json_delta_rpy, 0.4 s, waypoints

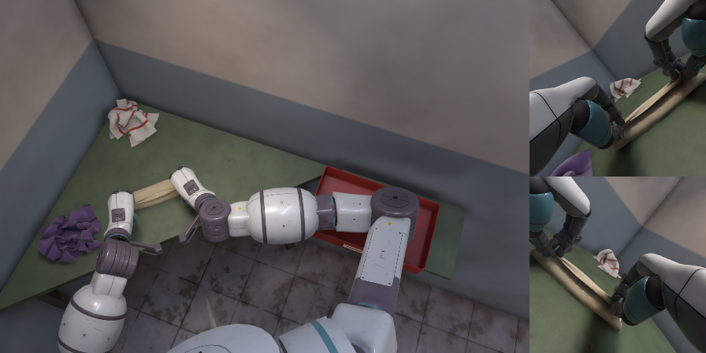R 724 -76 47, 47 0 -88, 87 20 46, 0, tips 22 52 152, 30 69 154, 6 67 152. L 720 97 46, 46 0 -89, -87 18 -45, 0, tips 22 -51 152, 30 -70 155, 6 -66 153. Base. Camera 111 -87 1286, 40 -16 -90, -38 -92 0

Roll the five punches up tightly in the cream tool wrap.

{"right": {"position": {"x": -1.4, "y": -0.6, "z": -1.5}, "rotation": {"roll": -0.1, "pitch": 3.4, "yaw": 0.0}, "grip": 0.13, "thumb": {"thumb_x": -0.1, "thumb_y": -12.2, "thumb_z": 2.0}, "index": {"index_x": -0.3, "index_y": 6.7, "index_z": 0.6}, "middle": {"middle_x": 0.1, "middle_y": 8.9, "middle_z": 2.8}}, "left": {"position": {"x": -1.6, "y": 0.8, "z": -1.3}, "rotation": {"roll": 0.2, "pitch": 3.0, "yaw": -0.2}, "grip": 0.12, "thumb": {"thumb_x": -0.1, "thumb_y": 11.2, "thumb_z": 2.0}, "index": {"index_x": -0.7, "index_y": -5.9, "index_z": -0.2}, "middle": {"middle_x": 0.0, "middle_y": -9.0, "middle_z": 1.9}}, "base": {"forward": -0.1, "left": 0.1, "turn_left": 0.0}}
